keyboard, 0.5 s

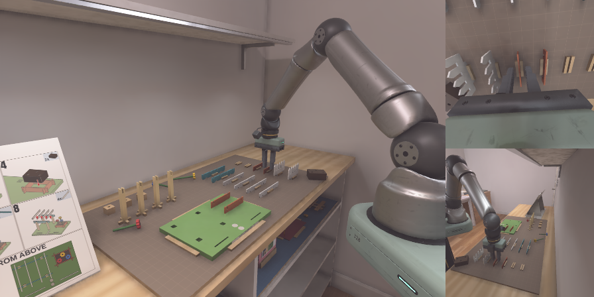R 188 365 1040, 0 100 0, -78 0 63, 22. Base. Camera 1202, 0 27 96, 100 0 0

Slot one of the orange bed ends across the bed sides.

> f5 x22
